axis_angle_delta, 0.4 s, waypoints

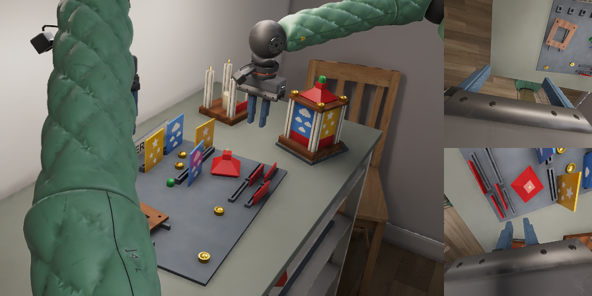R 717 -220 147, 1 0 -100, 100 -2 1, 22. L 687 362 340, 0 0 -100, 0 -100 0, 110. Base. Camera 216 852 709, 42 -77 -48, -85 -52 8

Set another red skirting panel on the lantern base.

right position: -8.3 11.2 -6.7; rotation: 0.08 0.07 0.99 2.5
left position: 0.0 0.0 0.0
base: 0.0 0.0 0.0
